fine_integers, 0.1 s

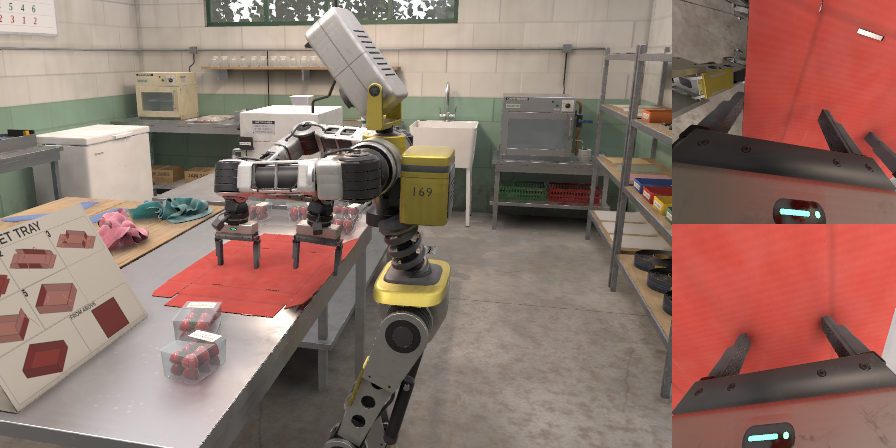R 474 -99 15, 0 1 -100, 100 0 0, 100. L 227 -54 38, 8 0 -100, 100 0 8, 103. Base. Camera -241 1460 586, 25 -93 -26, -96 -26 0
47432,-9913,1486,-22152,-22215,-93,10016,22714,-5372,3804,21824,21827,922,10266,0,0,0

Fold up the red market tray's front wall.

47064,-10041,-318,-22122,-22235,-74,10100,24880,-5472,5766,21782,21970,773,10100,-5,-5,-4
